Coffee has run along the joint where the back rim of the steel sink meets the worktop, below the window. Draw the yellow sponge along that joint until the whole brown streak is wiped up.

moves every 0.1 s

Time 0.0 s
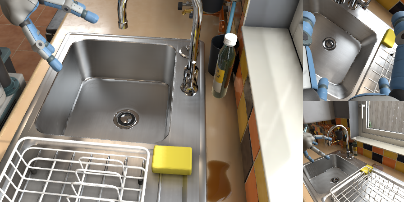C546 R451607407568573503482521404161t500407658i593500658m500593658r407500658e338581403

Rt500501500i499500500m500499500r501500500
Rt500505500i500500499m500503498r500500499
Rt500524506i487500504m500502498r514500504
Rt500524506i486500505m500501499
Rt500524504i486500504m500498500r514500504
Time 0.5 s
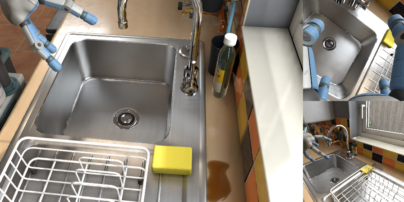C546 R451607407568573503482521404149t500426663i584500660m500595656r416500660e338581403

Rt500525501i491500502m500497500r514500503
Rt500524500m500497501r514500503
Rt500524498i495500500m500496501r514500502
Rt500521496i496500500m500496501r514500501
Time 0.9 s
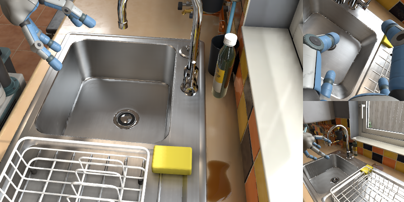C546 R451607407568573503482521404116t500457663i575500662m500591657r432500664e338581403

Rt500515495i496500500r514500501
Rt500510496i495500500m500497500r514500500
Rm500497500r514500500
Ri495500500r514500499
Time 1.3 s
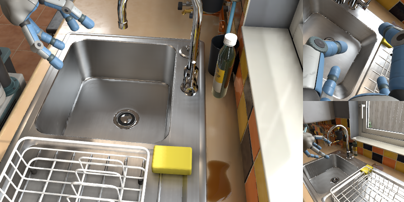C546 R451607407568573503482521404095t500473658i570500662m500587657r449500664e338581403

Ri496500499r514500498
R501501499i496500500r514500498
R506503496499500500500i496500499r514500497
R514507492498500500500i495500499r513500497
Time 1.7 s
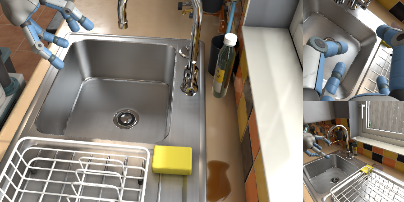C546 R452608406568573503482520404093t500473658i565500662m500585657r466500662e338580403

R525513485497501501500r513500496
R533517479496501501500i495500499r513500496
R538520476495501501500i495500499r513500495
R540521475494501500500i495500499r512500495
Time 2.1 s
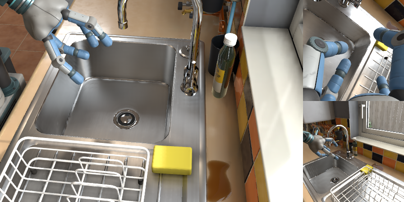C546 R465615398566575498481515403093t500473658i559500660m500585657r481500657e350571403

R541521475494502500500i495500499r512500494
R542521475495502500500i495500499r512500494
R541521475495501500500r512500493
R541521474494501500500i496500499r511500493
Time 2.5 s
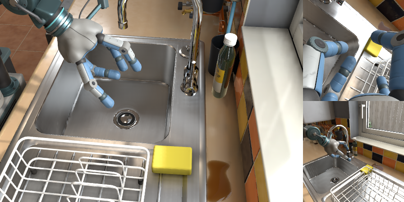C546 R483624388565575491479507402093t500473658i553500659m500585657r495500650e369564401

R541521475494501500500i496500498r511500492
R542521475494502500500r510500492
R541521475494502500500r510500492
R541520475494501500500r510500491
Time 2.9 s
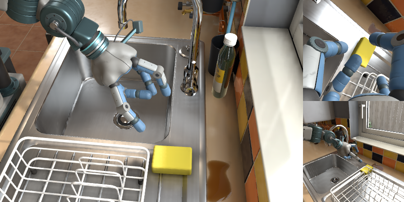C546 R500633377563576484477498403093t500473658i549500658m500585657r508500641e391563398

R540519476495501500500r509500491
R536518478495501499500r509500490
R527514484496501499500r508500490
R517508490r506500491
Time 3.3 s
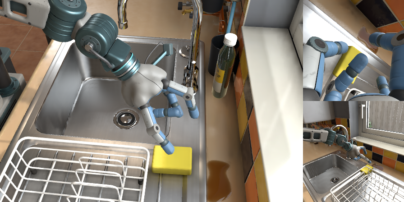C546 R515641367562575478476492403093t500473658i549500657m500585657r519500630e407567394

R508502495499500499500r504500493
Rr503500494
Rr502500495
Rr501500495
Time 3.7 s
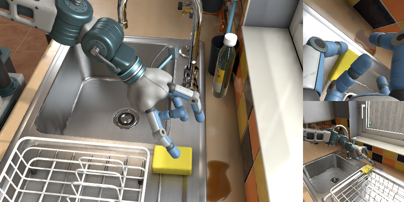C546 R517642366563574477476491403093t500473658i549500657m500585657r523500622e410568394

Rr501500495
R500504500499500499500r501500495
R500509499499500498500r501500495
R500517498499501497500r500500495
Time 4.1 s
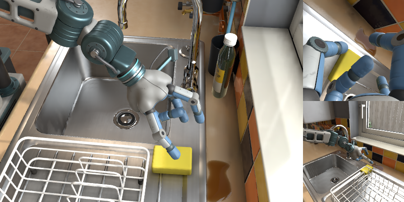C546 R517644366564573477475491404093t500473658i549500657m500585657r524500616e410568394

R499525495498502495500r500500496
R499529496498501494500r500500496
R500527496498501495500r500500495
R499524497499501497500r500500495
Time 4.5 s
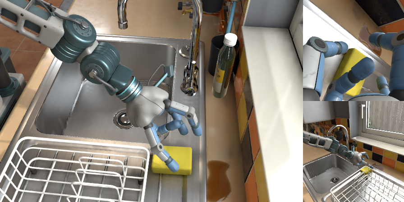C546 R517654364568568473473490404093t500473658i549500657m500585657r524500610e414570393

R500520500r500500495
R500515500r500500495
R499511500r500500495
R499506500r500500495
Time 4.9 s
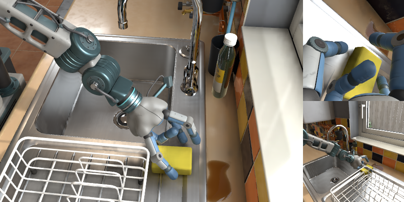C546 R517661364569567473472490404093t500473658i549500657m500585657r524500604e417572393

Rr500500495
Rr499500495
Rt500500499
hold
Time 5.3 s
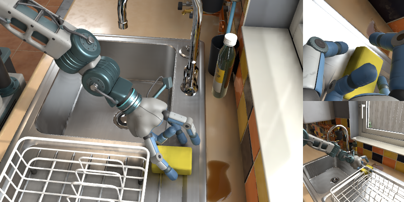C546 R517662364569567473472490404093t500474657i549500657m500585657r524500599e418572393

Ri491500501m500494501
Ri491500500m500486503
R500500500t500507502i491500500m500486503
Rm500486503
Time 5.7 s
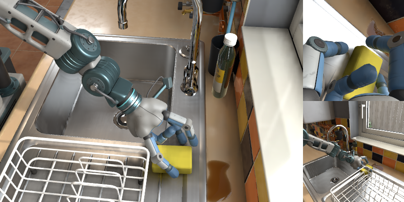C546 R517662364569567473472490404081t500475657i541500658m500575660r523500598e418572393

Rt500506501m500487501
Rm500489501
Rm500491500
Rm500492500
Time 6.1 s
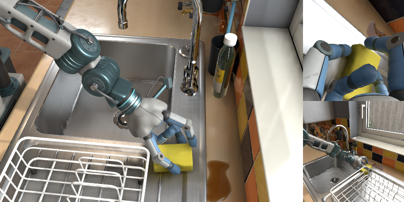C546 R517662364569567473472490404066t500481658i539500658m500566661r523500598e418572393

hold
Rm500493499
Rm500493499
hold
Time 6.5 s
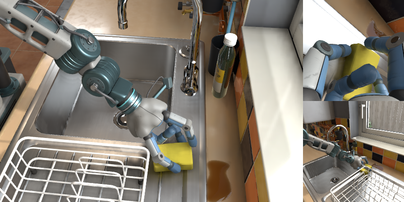C546 R517662364569567473472490404061t500481658i539500658m500561660r523500598e418572393

Rm500493499
Rm500493499
R501497500m500493499
R504492500500501500500m500493499
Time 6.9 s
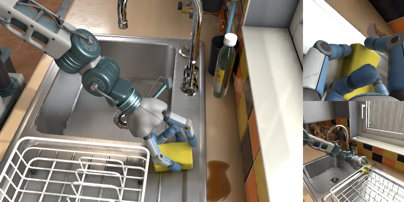C546 R517662364569567473472490404059t500481658i539500658m500558659r523500598e418572393

R510486500500502499500m500493499
R518482500501503498500m500493499
R528486499502504497500m500493499
R537495499502506496500
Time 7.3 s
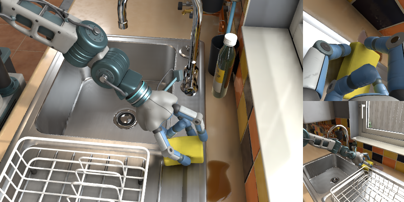C546 R525656364569566471468492405057t500480659i539500658m500556659r523500598e420574394

R541502500502506496500m500493499
R540506501502506496500
R532510500501504496500
R521515499500502497500
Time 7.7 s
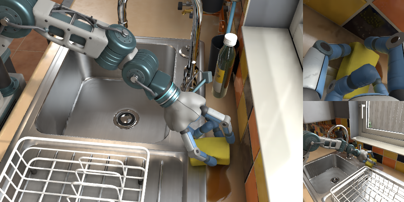C546 R541658364570564468461496408056t500480659i539500658m500555658r523500598e432584395

R512515499
R506512499
R503508500
R502505500
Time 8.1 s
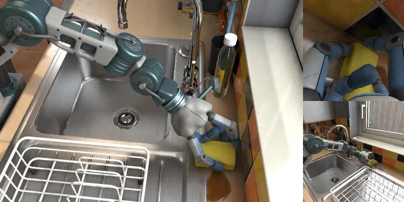C546 R544662363570563467460497408056t500480659i539500658m500555658r524500597e436588395

hold
R500503500501500500500
hold
hold
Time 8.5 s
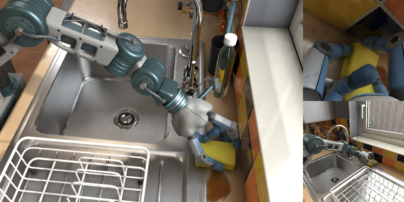C546 R544663363570563467460497409056t500480659i539500658m500555658r524500597e436589395

R500503495
R499503489
R498503481
R497503473
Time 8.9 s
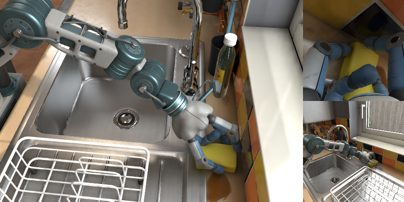C546 R544663360570563467460497408055t500480659i539500658m500554658r524500597e436589393

R496502469
R496502469
R496502470
R496503469
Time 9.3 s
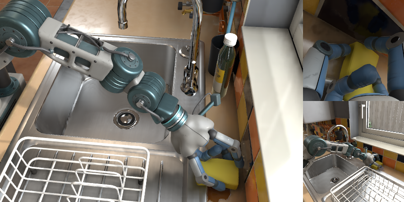C546 R543663349570563467460497409055t500480659i539500658m500554658r524500597e435589386

R495503469
R495503469
R495502470
R495502470
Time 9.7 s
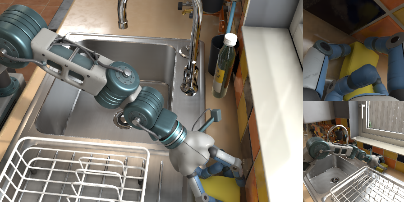C546 R541663337570563467460497408055t500480659i539500658m500554658r524500597e434590378

R493502476
R491503484
R491503497
R492503506
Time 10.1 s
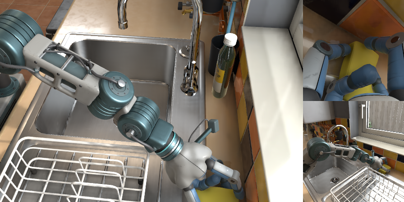C546 R539663332570563467460497408055t500480659i539500658m500554658r524500597e432589375

R495503518
R499503526e501495520
R502502532
R503503533
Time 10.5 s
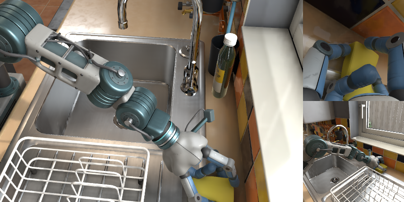C546 R538663340570563467460497408056t500480659i539500658m500555658r524500597e432587381

R503503532
R503503532
R503503533
R503502532
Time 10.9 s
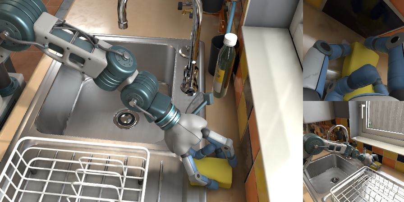C546 R540663353570563467460497408056t500480659i539500658m500555658r524500597e433586389

R503502525
R502503518
R500503509
hold
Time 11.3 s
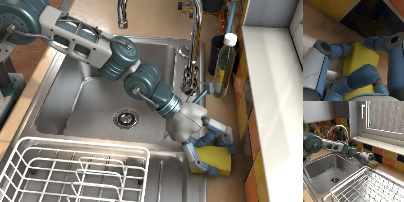C546 R541663360570563467460497409056t500480659i539500658m500555658r524500597e434586394

hold
hold
R498498502
R495492503
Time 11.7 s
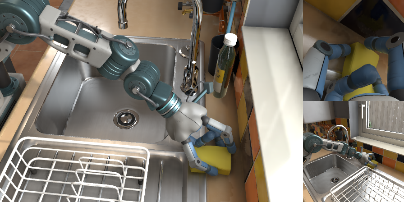C546 R541662360570563467460497408056t500480659i539500658m500555658r524500597e433586394

R488485502500499500500
R480481501499499501500
R469485500498498503500
R463492501498496504500
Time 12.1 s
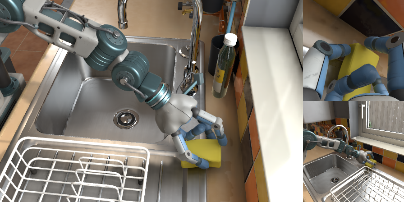C546 R532656361570564468462495408056t500480659i539500658m500555658r523500598e426578395

R465499501498496504500
R472505501498497504500
R481512501498498503500
R489515500499499502500
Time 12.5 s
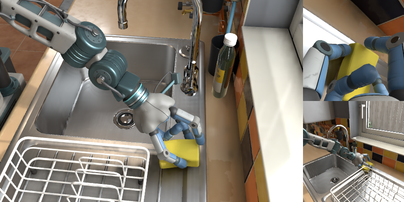C546 R520658362568566469467490406055t500480659i539500658m500555658r523500598e419573394

R494513499
R497508500500500501500
R498504500
hold
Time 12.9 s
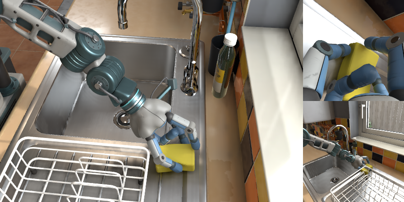C546 R519662362568567469467490406055t500480659i539500658m500555658r523500598e420573394

hold
hold
Rt500495499i509500500m500513500
Rt500494499
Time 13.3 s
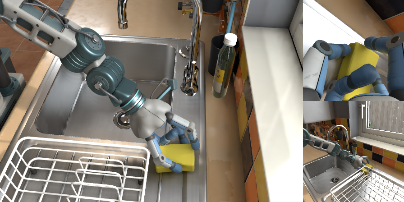C546 R518662362567567469467490406059t500479659i541500658m500557658r523500598e420573394

Rt500495499i509500500m500513499
R500500500m500511499
Rm500509500
Rt500499500m500506500
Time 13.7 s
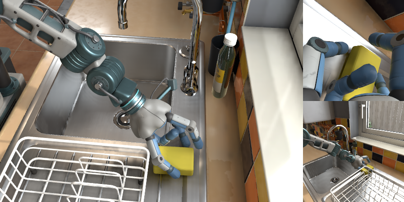C546 R519662362567567469467490406080t500474658i549500658m500573658r523500598e420573394

Rm500505500
Rm500505500
Rm500505500
Rm500505500
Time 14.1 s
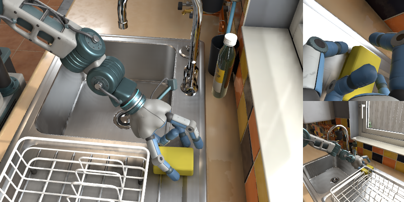C546 R519662362568567469467490406087t500474658i549500658m500579658r523500598e420573394

Rm500505500
Rm500504499
hold
R500496500
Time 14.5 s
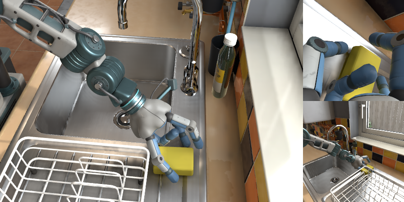C546 R519662362568567469467490406092t500474658i549500658m500584657r523500598e420573394

R500491500m500501500
R499482500
R499471500
R498464501
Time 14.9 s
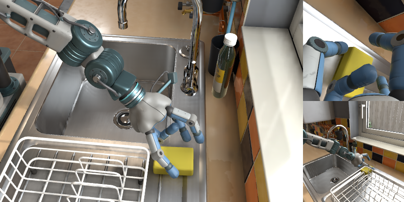C546 R518655362568567469467490406093t500474658i549500658m500585657r523500598e416571394

R495463502
R489463505
R482463508500500499500
R478464510
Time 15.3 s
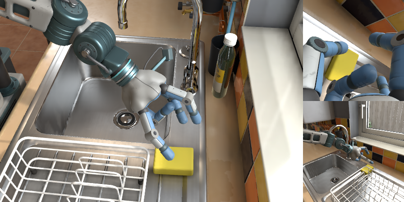C546 R514639364568566469467490406093t500474658i549500658m500585657r523500598e405566396

R477464510499500499500
R480469509e471494511
R485478507500500500500
R492487504500500500500
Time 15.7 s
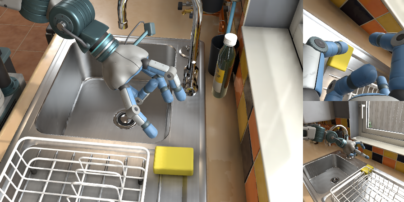C546 R506626368569565469467490406093t500474658i549500658m500585657r523500598e393563400

R497495501
hold
hold
hold
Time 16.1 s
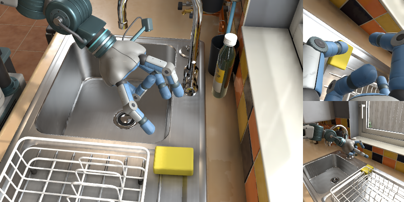C546 R505624368569565469467490406093t500474658i549500658m500585657r523500598e392563400

hold
hold
hold
hold
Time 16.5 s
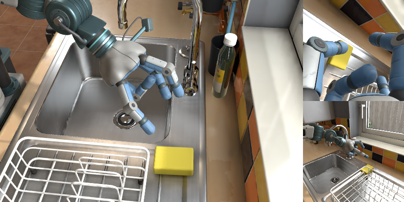C546 R505624368569565469467490406093t500474658i549500658m500585657r523500598e392563400

hold
hold
hold
hold
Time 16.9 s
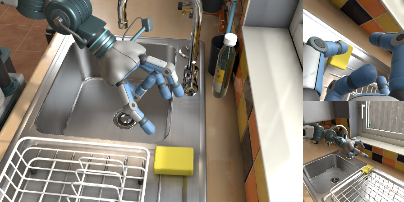C546 R505624368569565469467490406093t500474658i549500658m500585657r523500598e392563400

hold
hold
hold
hold
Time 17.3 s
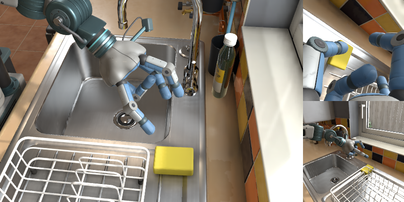C546 R505624368569565469467490406093t500474658i549500658m500585657r523500598e392563400

done
